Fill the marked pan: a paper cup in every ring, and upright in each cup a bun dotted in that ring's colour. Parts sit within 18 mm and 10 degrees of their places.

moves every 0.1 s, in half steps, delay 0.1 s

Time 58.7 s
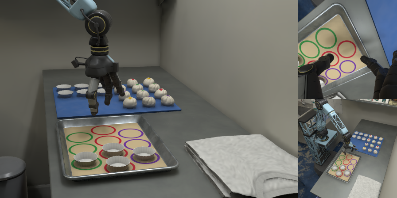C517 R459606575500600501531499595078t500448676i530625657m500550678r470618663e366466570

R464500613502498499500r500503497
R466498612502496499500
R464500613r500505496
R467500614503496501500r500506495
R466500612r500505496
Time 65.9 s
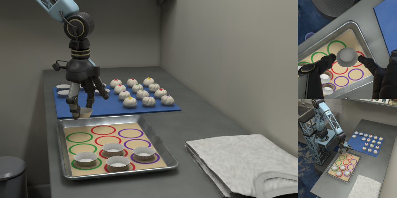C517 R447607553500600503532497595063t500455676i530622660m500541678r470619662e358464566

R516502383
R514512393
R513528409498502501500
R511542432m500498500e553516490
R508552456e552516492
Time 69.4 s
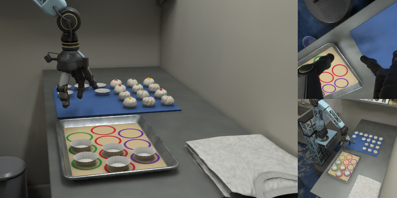C517 R431606592501600501530498595077t500449676i530624657m500550678r470622659e344462569

R467500614503496501500
R467500614
R467500614503496501500
R466500612
R467500614
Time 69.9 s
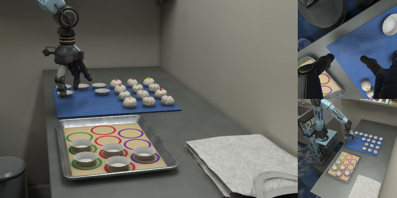C517 R422606620501600502527498596077t500449676i530624657m500550678r470622659e345462573

R469500613502498499500
R466502612500496500500
R468502611
R469504606503498501500
R472506594
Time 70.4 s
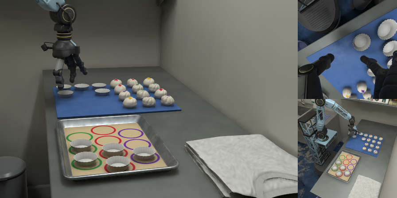C517 R414606649501600501526499597077t500449676i530624657m500550678r470622659e351464582

R477510567
R487512542
R496508520
hold
R500500500
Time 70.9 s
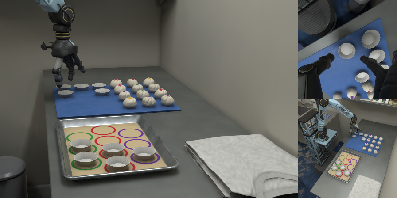C517 R410608659501600502526498597077t500449676i530624657m500550678r470622659e355465587

hold
hold
R501514497
R501528497
R501542497
R501546497t500502500m500498500r500503497
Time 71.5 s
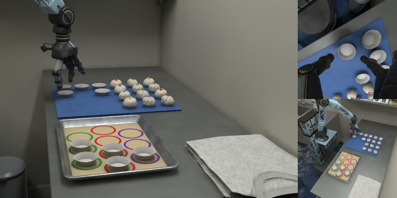C517 R411612659501600502526498597077t500449676i530624657m500550678r470622659e358466589

R501544497t500501500i500499501r500502498
R502536499i500497502r500501499
R500524500i500501500r500503497
R500516500t500501500i500499501m500498500r500503498
Ri500502498m500499500r500504496
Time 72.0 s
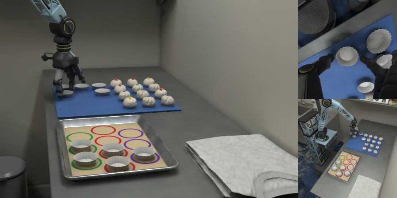C517 R411621658501600502525498597075t500449676i530623658m500548678r470621661e362468593

R500502500i500500501m500498500r500503497
Rt500501500i500501499m500499500r500502498
Rt500503500m500497500
Rt500505500m500495500r500501499
Rm500495500
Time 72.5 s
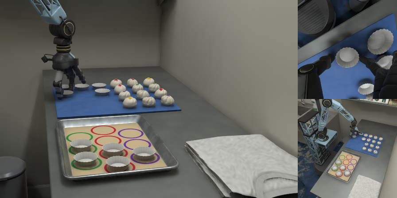C517 R411622658501600502525498597069t500452676i530624657m500545678r470624657e363468593

Rt500505500m500495500
Rt500505500m500496500
Rt500501500m500498500r500499501
R500494500i500498502r500498502
R500484500t500500499i500497503r500496503
R500468500i500496503r500496503
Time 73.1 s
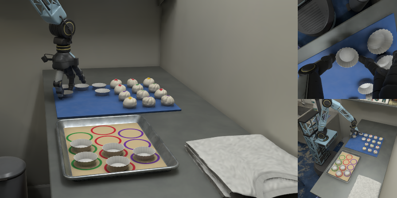C517 R411620658501600502525498597064t500454676i530623658m500542678r470623659e362468592

R499448498t500502500i500497503m500498500
R499440498t500502500r500499501
R499444498i500499501
R500462500i500501499
Rt500501500i500501499r500499501
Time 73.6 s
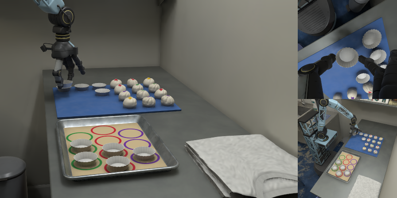C517 R411607658501600502525497597063t500455676i530621661m500542678r470620661e355465586

Ri500499500
hold
hold
R509500487m500497500
R521500470
